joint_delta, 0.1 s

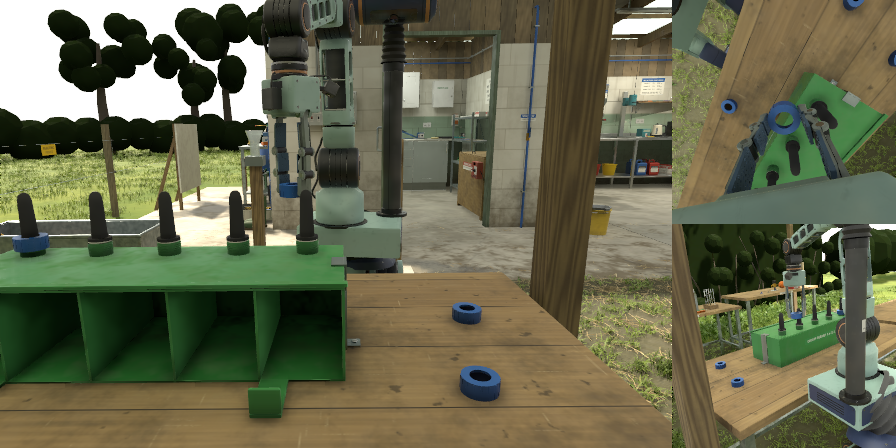R joints -5 0 -9 108 0 72 33, 405 -27 252, 0 0 -100, 61 79 0, 49. Torso joints 249. Base. Camera 1193 180 350, -96 -16 -21, -16 99 -1

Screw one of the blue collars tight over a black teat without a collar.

R535521471452501527167491 B500500500
